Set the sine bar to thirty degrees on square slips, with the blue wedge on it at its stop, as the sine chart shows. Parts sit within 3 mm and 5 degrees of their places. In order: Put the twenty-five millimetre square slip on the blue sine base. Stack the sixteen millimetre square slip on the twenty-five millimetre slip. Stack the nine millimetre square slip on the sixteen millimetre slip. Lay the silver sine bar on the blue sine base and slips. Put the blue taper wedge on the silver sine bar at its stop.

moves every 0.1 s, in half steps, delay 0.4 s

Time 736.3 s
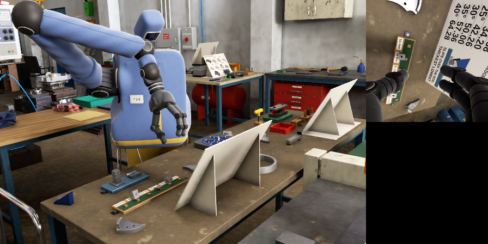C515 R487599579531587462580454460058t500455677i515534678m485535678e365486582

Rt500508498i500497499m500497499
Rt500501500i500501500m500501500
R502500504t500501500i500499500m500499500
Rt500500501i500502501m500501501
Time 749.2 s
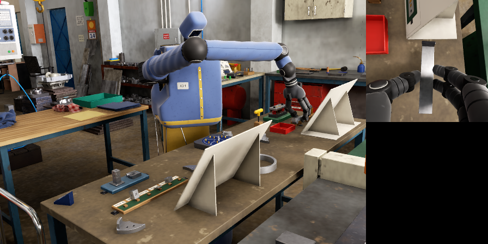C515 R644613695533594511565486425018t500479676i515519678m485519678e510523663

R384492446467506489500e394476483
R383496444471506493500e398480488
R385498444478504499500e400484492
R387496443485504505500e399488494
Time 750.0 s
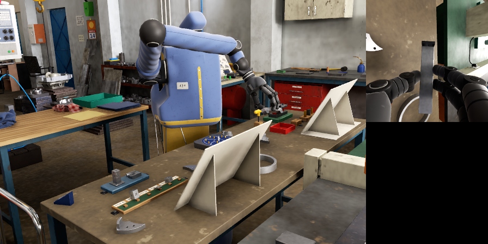C515 R600599671551578464552439440018t500478676i515519678m485519678e464504656

R389496442491504515500e401500509
R389496442491504515500e401502513
R389496442493504514500e398504517
R389494442492504512500e397506519
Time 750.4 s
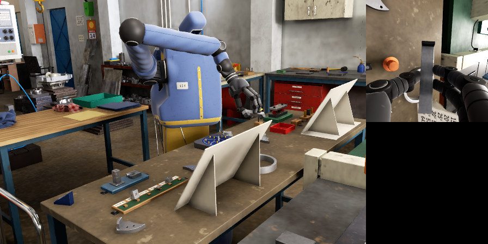C515 R576599658545579458554438443018t500478676i515519678m485519678e443502656

R389494442493504514500e400510520
R389494442493504514500e404512525
R388496440493504514500e407514528
R389494442493504514500e408516530
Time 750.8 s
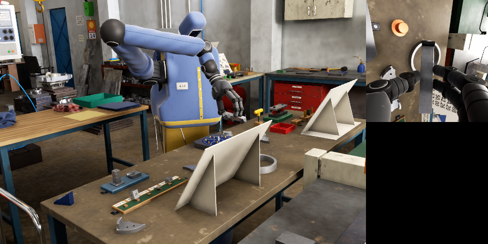C515 R552599645537580452558440445018t500478676i515519678m485519678e421502658

R389494442493504514500e413518532
R389494442493504514500e414520534
R389494442496504515500e419522534
R390494444498504516500e426520535
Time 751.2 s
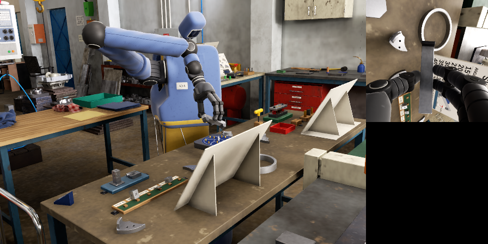C515 R527599632529580447562443447018t500478676i515519678m485519678e401504664

R391492441505504517500e434518534
R390492439515504520500e449510529
R389492438524504520500e468504521
R389492438529504522500e484494514
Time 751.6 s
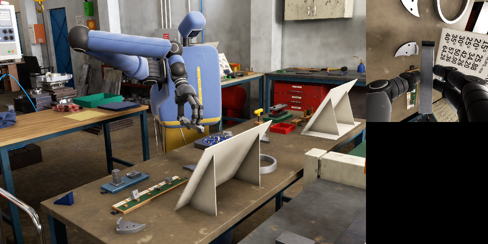C515 R503599619520580444567447448018t500478676i515519678m485519678e382508671

R392494439533504520500e509458516
R392498439534504518500e530438513
R392506439531502517500e540440506
R393522442529502516500e542470490
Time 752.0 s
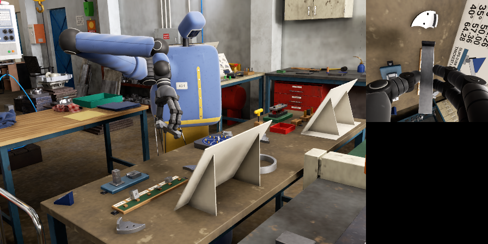C515 R479599606508588452571462442019t500479676i515519678m485519678e371510677

R410548450523502512500e533508475
R431572463517502508500e520534467
R455580478e510542469
R476574491502500504500
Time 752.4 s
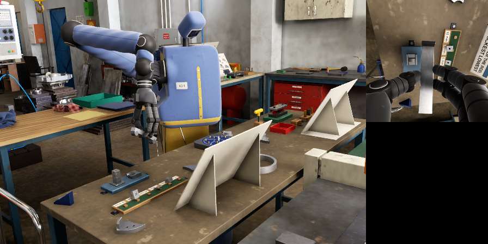C515 R455601593496597475574486434019t500479676i515519678m485519678e375499680

R493554499e495548478
R501534502
R503514503
hold
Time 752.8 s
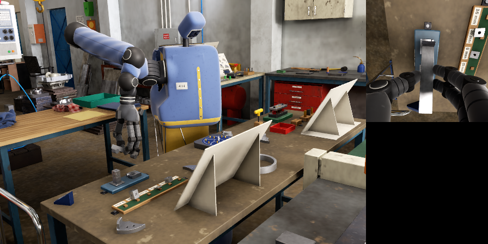C515 R439616584491599489574499432019t500479676i515519678m485519678e380503675

hold
hold
hold
hold
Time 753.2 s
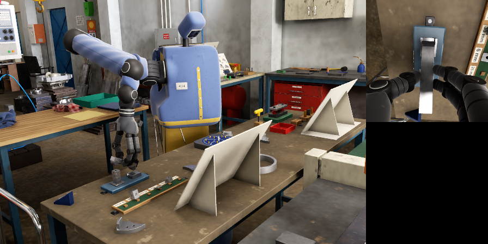C515 R438625583490599489574500433019t500479676i515519678m485519678e378510672

R504492505
hold
hold
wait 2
R503498503
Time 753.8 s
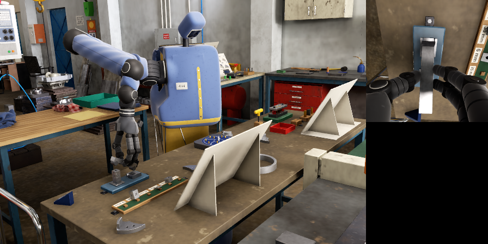C515 R438625583490599489574500433019t500479676i515519678m485519678e378510672

R503502503502502499500
R504504505
R504502505
R504502505
R502504504502500499500
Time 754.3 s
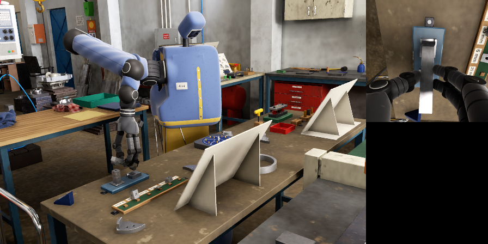C515 R438626584490599489574500433019t500479676i515519678m485519678e378510672

R502504504
R502504504
R503502503
R503502503
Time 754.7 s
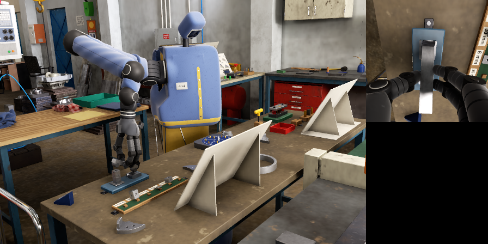C515 R439628584490599490573500432019t500479676i515519678m485519678e379511671

R503502501
R501502502
hold
R502496504
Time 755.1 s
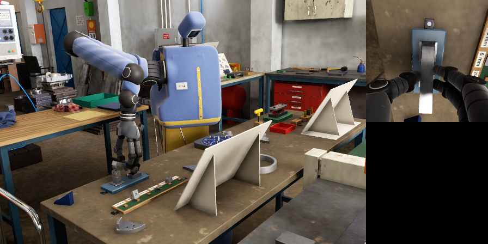C515 R439630584491599491573500432019t500479676i515519678m485519678e379512671

hold
hold
R502498504t500509497i500492498m500493498
Rt500500501i500499500m500499500
Rt500499500i500502500m500501500
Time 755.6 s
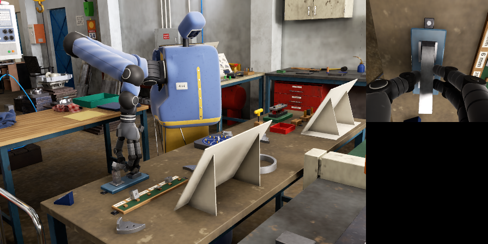C515 R439631584491599490573500432019t500479676i515519678m485519678e379513670

Rt500498500i500503500m500503500
Rt500497499i500504500m500504500
Rt500495499i500506500m500506500
hold
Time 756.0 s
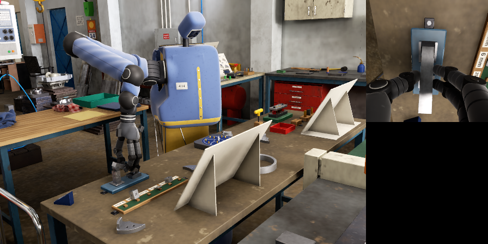C515 R439631584491599490573500432021t500477677i515520678m485520678e378513670

Rm500503500
hold
hold
hold
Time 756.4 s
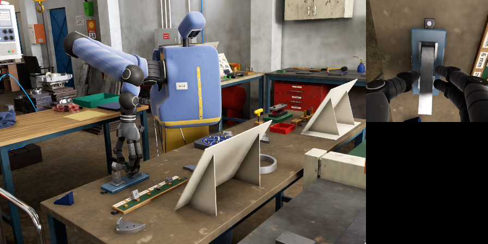C515 R439631584491599490573500432030t500473676i515525678m485525678e379513670

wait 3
R503482501t500495501i500505500m500506500
R501464502499502498500
R495438498498506495500t500496500e488480516
R481420491496512491500
R453416473489524481500
R424428453483536471500
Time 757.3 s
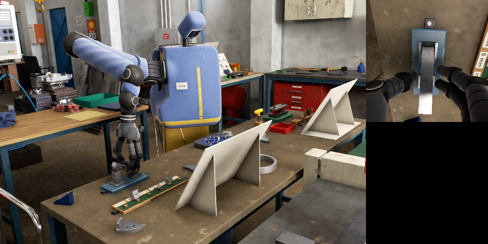C515 R439630584491599490573500432035t500470676i515528678m485528678e379513670

R402454441482546464500e406544555
R394474433486550463500e416554548
R398490434494552461500e436558533
R401498435503550457500e454562516
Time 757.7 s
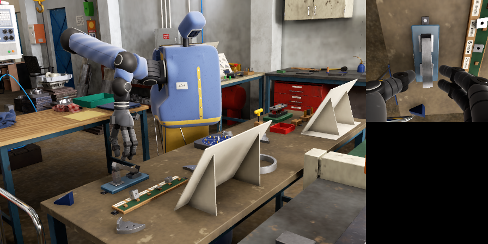C515 R434616581498599487566492425044t500467676i515532678m485533678e371509677

R404504437512546453500e477562497
R406510441518540452500e499560478
R420520448521532454500e522556460
R431532454523526457500e543550444
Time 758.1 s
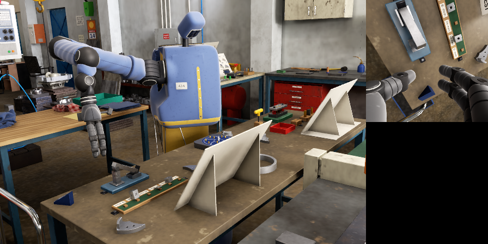C515 R413609567517596476531472409044t500466676i515532678m485533678e354519687

R441542461520522461500e556556434
R450556467518518466500e562568429
R464564479515514474500
R482552488507508486500
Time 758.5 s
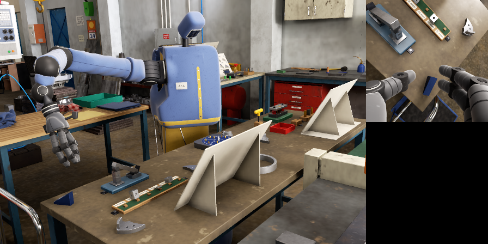C515 R394612554542588480494481402044t500466676i515532678m485533678e353530683

R495530498502504495500
hold
hold
hold
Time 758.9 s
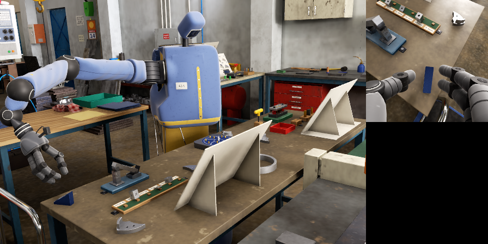C515 R383623546561578485478499402044t500466676i515532678m485533678e365541671

hold
R509510500498502501500i500498500m500499500
R514522498t500506499i500494499m500495499
R519536498501504502500t500503500i500497500m500496500
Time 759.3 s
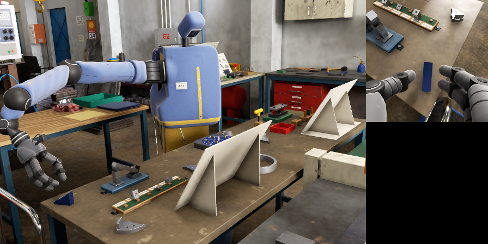C515 R382627546563576485477500403044t500466676i515532678m485533678e366544669

R523538497t500506499i500495499m500495499
R519538498t500513496i500489497m500489497
R515534500t500500501i500501500m500499500
R513528501m500502501
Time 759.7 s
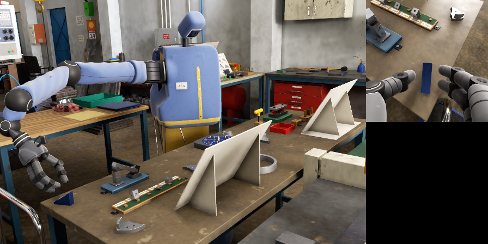C515 R384630545563576484476500403041t500467676i515530678m485532678e365546669

R512522503
R508512503
Ri500501500
Rm500501500
